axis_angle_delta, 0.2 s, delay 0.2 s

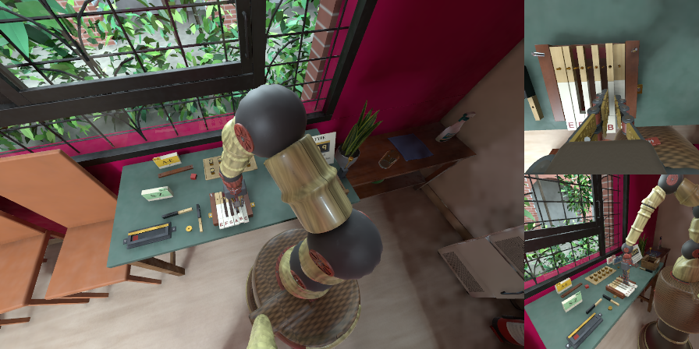R 417 75 62, -3 0 -100, -23 -97 0, 12. Base. Camera 37 159 905, 48 -26 -84, -48 -88 0

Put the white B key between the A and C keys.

position: 0.0 0.1 -0.5; rotation: -0.22 -0.97 0.00 1.5; gripper: 0.8
base: 0.0 0.0 0.0
